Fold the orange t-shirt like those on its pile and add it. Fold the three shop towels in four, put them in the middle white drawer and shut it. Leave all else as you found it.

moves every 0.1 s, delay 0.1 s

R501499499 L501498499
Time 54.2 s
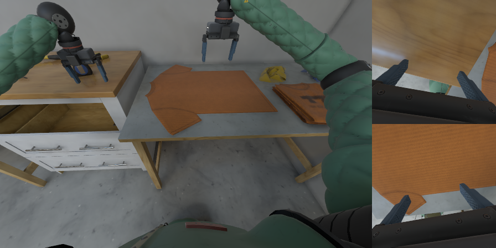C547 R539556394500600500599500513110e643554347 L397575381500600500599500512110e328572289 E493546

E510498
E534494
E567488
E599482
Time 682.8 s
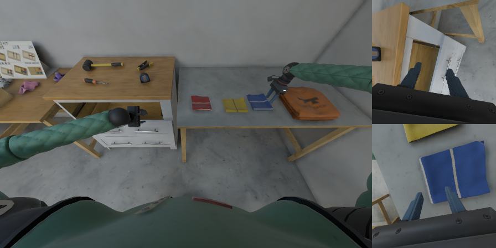C553 R654658416486599491499509600050e678554304 L439652373517573566501567426055e322600270 E500553

hold
hold
hold
L491518501503499501503
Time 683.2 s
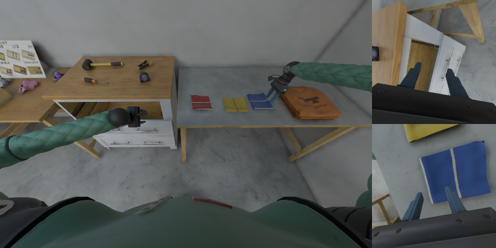C553 R654657416486599491499509600050e679553304 L439652373517573566501567426055e322600270 E500553

L482536502506498502497
L478543502507498502500
L478542502508498501493
L478542503508498502500
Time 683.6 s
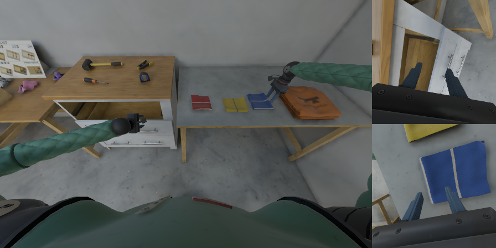C553 R654657416486599491499509600050e679553304 L432667374514568572501573431051e322604265 E500553

L479542504508498502500
L480542505507497502500
L481543505507497502500e509523494
L481541506507498502500
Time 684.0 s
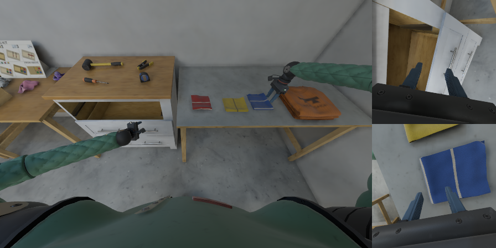C553 R654657416486599491499509600050e679554304 L423686376509560580501580440051e324611259 E500553

L481542507506498501497
L482541508505498501500
L481543509505498501497
L482542511506498501500
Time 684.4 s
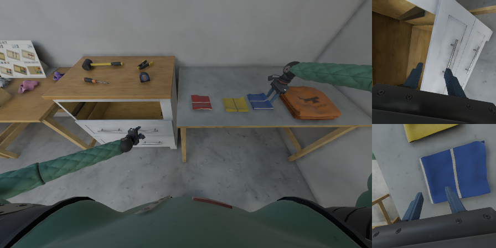C553 R654657416486599491499509600050e679553304 L415705380506553585501585447047e328620255 E500553

L483541512506498501500e519530499
L483541512505498501500
L482540514505498501500
L483541514505498501500
